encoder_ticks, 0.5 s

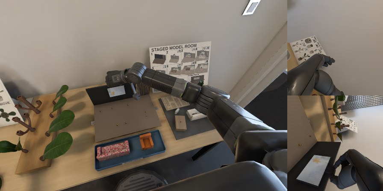R joints 57 21 -66 82 53 -40 -51, 596 15 163, 70 2 -71, -2 100 1, 6, tips 14 32 124, 15 62 125, 7 44 63, -10 43 56, -22 42 51. L joints -26 12 74 128 103 -51 44, 249 485 377, 81 -57 13, -57 -82 -3, 96, tips 15 12 123, 21 -106 124, 4 -106 125, -13 -107 122, -28 -104 102. Torso joints 371. Base. Head -14 50. Camera 65 -17 664, 62 -16 -77, -25 -97 0
2697,2291,1298,2983,2647,1597,1466,6,14,32,124,15,62,125,7,44,63,-10,43,56,-22,42,51,1749,2180,2888,3509,3224,1466,2545,96,15,12,123,21,-106,124,4,-106,125,-13,-107,122,-28,-104,102,371,0,0,2048,1885,2621

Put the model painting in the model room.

2697,2291,1297,2983,2648,1596,1465,8,14,31,124,15,65,125,7,45,63,-11,43,55,-22,42,51,1749,2180,2888,3509,3224,1466,2545,96,15,12,123,21,-106,124,4,-106,125,-13,-107,122,-28,-104,102,371,0,0,2048,1885,2621
